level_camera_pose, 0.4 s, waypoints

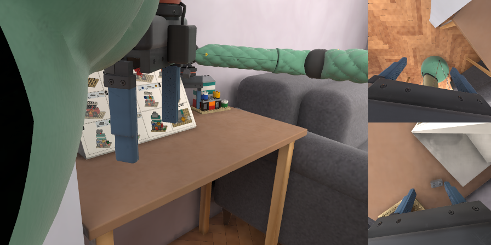R 24 329 1129, 2 99 -11, -99 0 -15, 73. L -33 118 310, 1 100 0, 30 0 95, 110. Base. Camera 1113, 1 34 94, 100 -3 0
R506582532502599489401500485073 L492530327501600500530500595110 B500500500

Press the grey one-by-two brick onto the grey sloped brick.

R505588532502599490401500484073 L492529327
